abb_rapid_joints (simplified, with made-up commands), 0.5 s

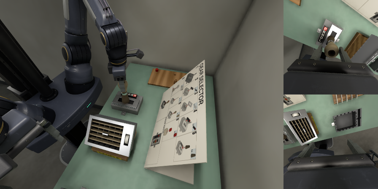R joints -14 4 -1 100 -20 81 17, 380 -220 284, 0 0 -100, 0 -100 0, 110. L joints -17 11 0 119 -23 58 63, 352 161 173, 1 -1 -100, 53 -85 1, 56. Torso joints 539. Base. Camera 632 -181 592, -31 58 -75, 89 45 -2
T_ROB_R: MoveAbsJ [-13.9,4.4,-0.8,100.4,-19.7,80.6,17.3], v10, fine, tool0;
T_ROB_R: g_MoveTo 110.0;
T_ROB_L: MoveAbsJ [-17.1,10.6,0.3,119.0,-22.6,58.0,63.0], v10, fine, tool0;
T_ROB_L: g_MoveTo 55.7;
Set_torso [539.4];
Set_base [0.0,0.0,0.0];

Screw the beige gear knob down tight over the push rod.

T_ROB_L: MoveAbsJ [-23.2,10.6,-6.7,119.0,-21.0,57.6,126.4], v60, fine, tool0;
Set_base [0.1,0.0,0.0];
